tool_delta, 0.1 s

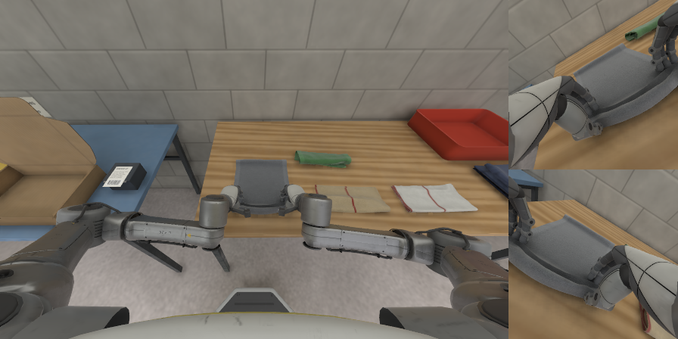R 123 613 349, -14 99 7, -2 -8 100, 26, tips 15 29 134, 25 72 135, 7 72 135, -11 72 131. L -62 615 346, 14 99 7, -3 8 -100, 26, tips 15 -30 134, 25 -72 135, 6 -72 135, -11 -72 132. Base. Head 0 49. Camera 644, 0 75 66, 100 0 0

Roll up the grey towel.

R501502493497500501490t501510498i500496499m500499499r500496500 L501497493502500500501t500500500i500500500m500500500r500500500 B500500500
